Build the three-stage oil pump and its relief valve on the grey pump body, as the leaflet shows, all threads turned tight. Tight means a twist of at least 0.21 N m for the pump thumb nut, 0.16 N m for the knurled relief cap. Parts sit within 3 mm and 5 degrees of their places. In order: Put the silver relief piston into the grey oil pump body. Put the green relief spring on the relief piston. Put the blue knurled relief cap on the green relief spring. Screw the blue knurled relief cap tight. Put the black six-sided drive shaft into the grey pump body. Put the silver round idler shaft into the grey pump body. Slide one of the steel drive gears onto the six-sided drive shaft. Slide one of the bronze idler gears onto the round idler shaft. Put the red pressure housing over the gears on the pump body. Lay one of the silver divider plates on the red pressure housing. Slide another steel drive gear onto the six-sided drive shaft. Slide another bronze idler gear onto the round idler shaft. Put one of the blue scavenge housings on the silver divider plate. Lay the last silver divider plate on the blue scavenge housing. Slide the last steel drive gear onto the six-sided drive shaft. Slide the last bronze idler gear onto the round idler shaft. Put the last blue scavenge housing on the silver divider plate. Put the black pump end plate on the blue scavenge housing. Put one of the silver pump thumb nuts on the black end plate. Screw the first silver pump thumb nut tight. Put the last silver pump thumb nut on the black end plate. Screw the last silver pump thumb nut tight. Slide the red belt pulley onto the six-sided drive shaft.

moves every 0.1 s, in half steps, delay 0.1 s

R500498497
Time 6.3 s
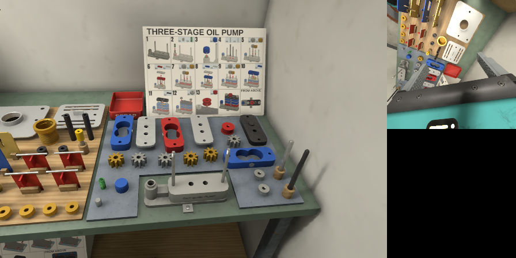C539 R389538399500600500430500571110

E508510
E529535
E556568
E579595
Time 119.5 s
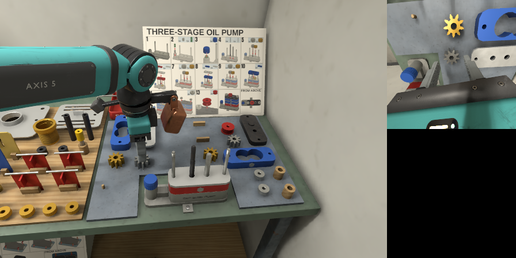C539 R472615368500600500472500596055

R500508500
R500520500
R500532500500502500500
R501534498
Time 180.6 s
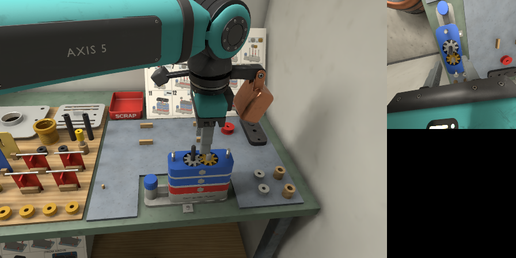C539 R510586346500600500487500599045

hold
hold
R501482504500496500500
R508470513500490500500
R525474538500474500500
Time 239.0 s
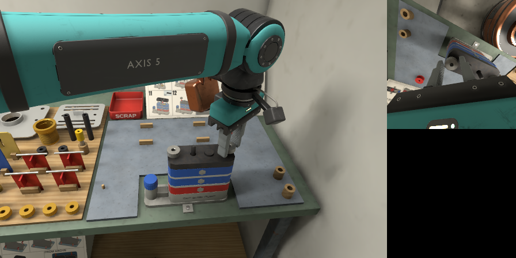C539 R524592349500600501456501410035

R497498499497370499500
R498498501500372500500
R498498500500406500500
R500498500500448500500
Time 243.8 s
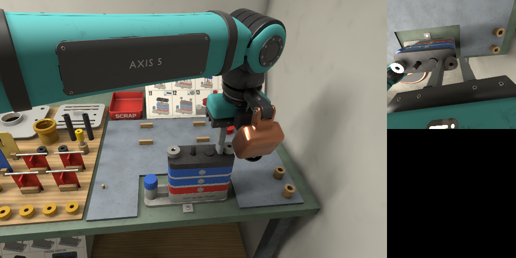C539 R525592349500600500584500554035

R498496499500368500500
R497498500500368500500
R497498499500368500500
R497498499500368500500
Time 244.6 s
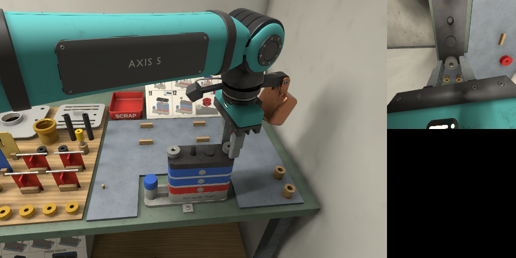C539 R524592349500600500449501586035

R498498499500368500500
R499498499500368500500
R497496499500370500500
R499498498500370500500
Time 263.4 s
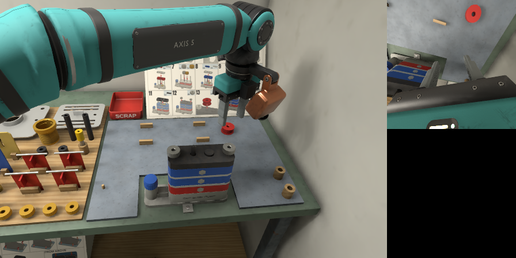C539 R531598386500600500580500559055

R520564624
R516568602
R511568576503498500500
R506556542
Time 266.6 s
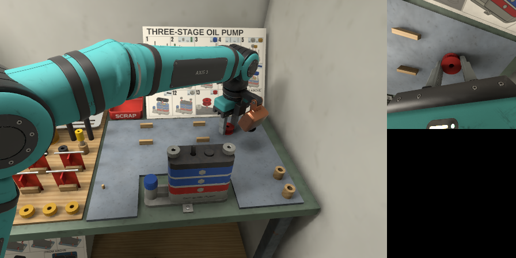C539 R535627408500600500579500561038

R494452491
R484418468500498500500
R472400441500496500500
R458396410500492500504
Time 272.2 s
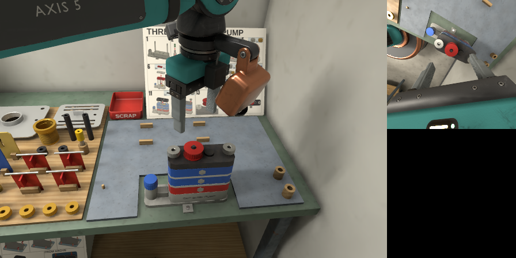C539 R505571346501600500568500574080

done
